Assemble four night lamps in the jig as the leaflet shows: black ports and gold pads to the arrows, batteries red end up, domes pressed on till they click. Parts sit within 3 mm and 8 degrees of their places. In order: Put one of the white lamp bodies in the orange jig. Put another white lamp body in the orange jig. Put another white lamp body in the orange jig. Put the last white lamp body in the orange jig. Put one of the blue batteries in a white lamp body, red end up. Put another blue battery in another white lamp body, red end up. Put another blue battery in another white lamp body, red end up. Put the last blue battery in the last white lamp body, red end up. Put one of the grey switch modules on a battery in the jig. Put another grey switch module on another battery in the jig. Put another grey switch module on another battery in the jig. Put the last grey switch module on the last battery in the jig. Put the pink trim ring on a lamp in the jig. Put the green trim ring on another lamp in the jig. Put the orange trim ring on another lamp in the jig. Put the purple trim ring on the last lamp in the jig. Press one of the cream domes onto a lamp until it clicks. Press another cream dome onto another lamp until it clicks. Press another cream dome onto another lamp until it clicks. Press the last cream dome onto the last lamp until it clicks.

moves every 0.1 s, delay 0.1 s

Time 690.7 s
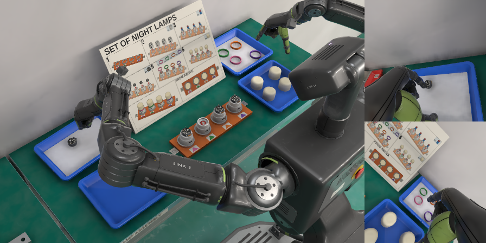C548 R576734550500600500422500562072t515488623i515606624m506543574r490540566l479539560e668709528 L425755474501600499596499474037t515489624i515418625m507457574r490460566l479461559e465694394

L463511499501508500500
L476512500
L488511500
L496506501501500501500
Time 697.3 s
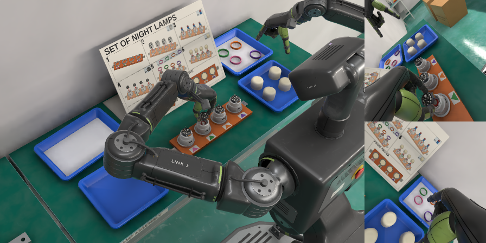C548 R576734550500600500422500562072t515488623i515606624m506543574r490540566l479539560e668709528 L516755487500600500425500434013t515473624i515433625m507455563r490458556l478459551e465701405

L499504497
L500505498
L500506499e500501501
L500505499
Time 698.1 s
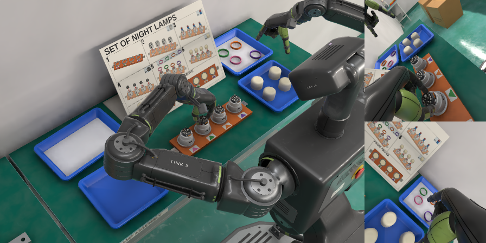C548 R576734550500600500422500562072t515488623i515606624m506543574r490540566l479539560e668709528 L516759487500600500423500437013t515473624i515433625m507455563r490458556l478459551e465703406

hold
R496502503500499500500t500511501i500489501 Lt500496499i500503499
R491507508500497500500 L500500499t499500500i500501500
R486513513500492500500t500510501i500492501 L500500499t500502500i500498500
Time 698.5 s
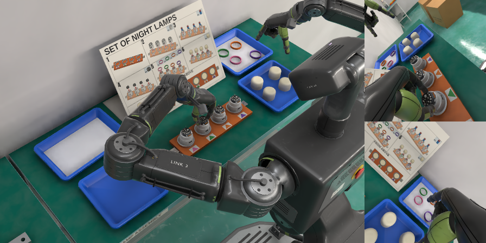C548 R575735551500600500421500561062t515494624i515598625m506543574r490540566l479539560e666710529 L516759487500600500423500437014t515473624i515433625m507455563r490458556l478459551e465703406

R482517518501486500500t500505500i500495500 L500497499t500504500i500496500
R478520522501480500500t500504501i500494501 L500490499t500512500i500489500m500501503r500501502l500501501
R477522523500477500500t500511501i500487501m500500498r500500498l500500498 L500481498t500517500i500485500m500500506r500503503l501503503
R476522524500476501500t500505500i500495500m501500500r500500499l500500499 L497469496500499500500t500513500m500502507r500501506l500502505e501486493
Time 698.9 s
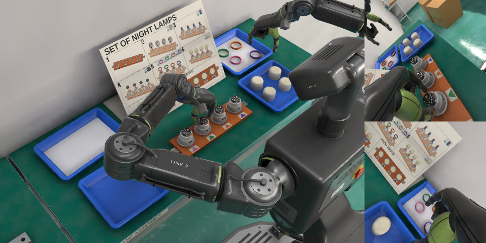C548 R567743560501600500409501541050t515502625i516590626m506543574r490540566l479539560e659712533 L516757487500600500423500437025t515481624i515425625m507456565r490459557l478459552e465702405

R476522524500476501500t500511500i500491500m500500498r500500497l500500498 L492460493i500494500m500500506r500501504l500501503e502481490
R476524524501476501500t500495499i500507499m500500501r500500501l501500501 L481459486500497500500m500500505r500500503l500500502
R477525522501477500500 L471465479500496499500r500500502l501500502
R480524519501481500500m500500502 L464474473500495499500m500500502r500500502
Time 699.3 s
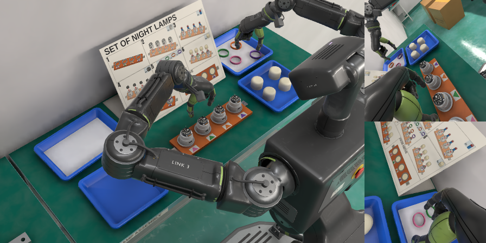C548 R556754571500600499400500506042t515508625i515586626m506543573r490540565l479539559e644716539 L510741483500600500425500434039t515491624i515416625m507457572r490460562l478461556e465696397

R484522515501485501500 L459482470500495500500r500500502
R490519510501492501500e480506503 L457487468500496500500r500500502l500500502e500504463
R496513505501497500500 L458490468500496500500r500500502e502504466
R499506502 L458492468499496500500e503505468
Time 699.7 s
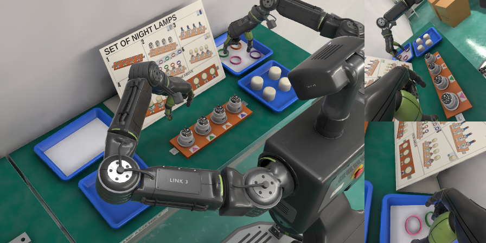C548 R550763577500600499401500488050t515502624i515591625m506543574r490540566l479539560e635719540 L492734470501600501429501429039t515491624i515416625m507457574r490460565l479461558e465698380

L458493468499496500500m500500501l500500501
L456493468499495500500
R501499499 L457494469500495501500
L461497471500496501500
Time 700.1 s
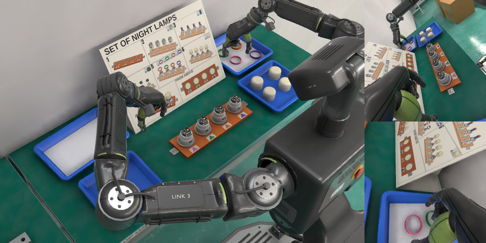C548 R550764578500600500401500488050t515502624i515591625m506543574r490540566l479539560e634719540 L473731457501600500435501424039t515491624i515416625m507457574r490460566l478461559e466702368

L466501474499497500500
L476507482
L487509491
L495506496
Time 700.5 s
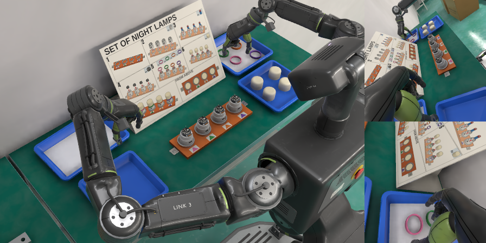C548 R550764578500600500401500488050t515502624i515591625m506543574r490540566l479539560e634719540 L460733448501600500437501422039t515491624i515416625m507457574r490460566l478461559e467705364

hold
hold
hold
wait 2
R501498499 L502499500
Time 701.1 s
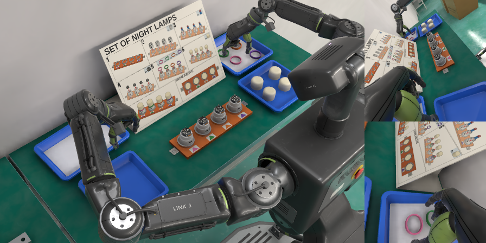C548 R550764578500600500401500488050t515502624i515591625m506543574r490540566l479539560e634719540 L460734447501600500437500422039t515491624i515416625m507457574r490460566l478461559e467705364

hold
hold
hold
R501503499500496500500t500504496i499494492
R502509499500492501500t500506493
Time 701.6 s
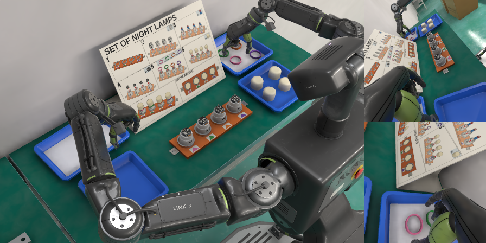C548 R550764578500600500401500487050t515502624i515591625m506543574r490540566l479539560e634719540 L460734447501600500437500422039t515491624i515416625m507457574r490460566l478461559e467705364

R502515500500493500500t500505492i500495492
R501517500t500504493i501496493
R501517499t500506491i501496493
R501516499t500506491i500496492
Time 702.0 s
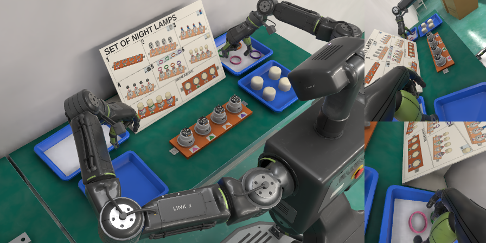C548 R550771578500600500402500479038t515510615i516581614m506543574r490540566l479539560e633723540 L460734447501600500437500422039t515491624i515416625m507457574r490460566l478461559e467705364

R501512499t500506493i500496495
R500508500i501496498
Rt501505499i501496500
Rt501505500i501495500
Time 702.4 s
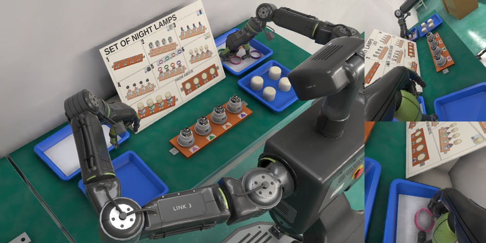C548 R550776578500600500402500480028t516517607i516576608m506543574r490540566l479539560e632725540 L460734447501600500437500422039t515491624i515416625m507457574r490460566l478461559e467705364

Ri500495500
R501498499t500501499i500498499m500500499
R501491499t500503499i500496499m500500497r500500497l500500498
R501482498
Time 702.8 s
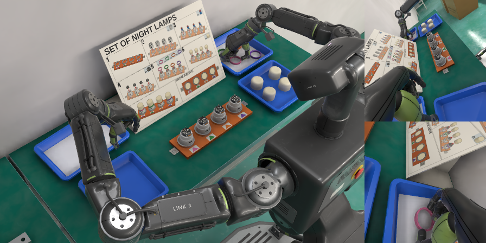C548 R550776577500600500402500480026t516518607i516575608m506543574r490540566l479539560e633724540 L460734447501600500437500422039t515491624i515416625m507457574r490460566l478461559e467705364

R502470491500496501500t500504499i501496499m500500497r500500497l501500497
R502463481500492501500t500504499m500500497r500500497l501500497e508484500
R503467468500489500500
R504475455499487500500m500500497r500500497l500500498
